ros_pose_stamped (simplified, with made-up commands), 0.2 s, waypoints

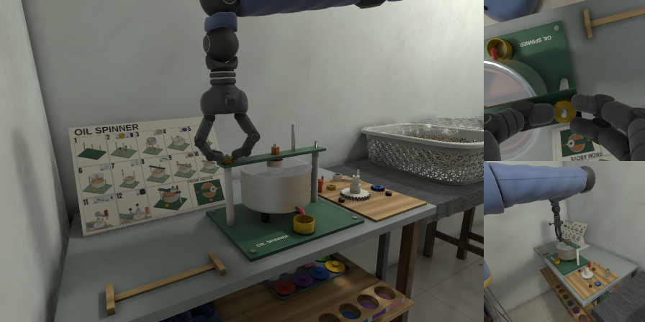R 817 35 185, 0 0 -100, 62 78 0, 18, tips 0 -23 158, 15 17 161, -15 18 160. Base. Camera 348 505 353, 65 -72 -25, -75 -66 -4
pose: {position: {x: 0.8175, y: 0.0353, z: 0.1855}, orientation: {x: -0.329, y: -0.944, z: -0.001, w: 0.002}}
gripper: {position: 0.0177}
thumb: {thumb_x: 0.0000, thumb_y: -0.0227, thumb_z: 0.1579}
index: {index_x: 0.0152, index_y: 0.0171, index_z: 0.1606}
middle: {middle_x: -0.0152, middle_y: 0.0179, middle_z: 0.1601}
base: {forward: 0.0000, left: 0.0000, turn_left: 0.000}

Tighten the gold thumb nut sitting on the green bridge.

pose: {position: {x: 0.8174, y: 0.0348, z: 0.1840}, orientation: {x: -0.511, y: -0.860, z: -0.002, w: 0.003}}
gripper: {position: 0.0030}
thumb: {thumb_x: 0.0000, thumb_y: -0.0147, thumb_z: 0.1539}
index: {index_x: 0.0152, index_y: 0.0091, index_z: 0.1556}
middle: {middle_x: -0.0152, middle_y: 0.0099, middle_z: 0.1561}
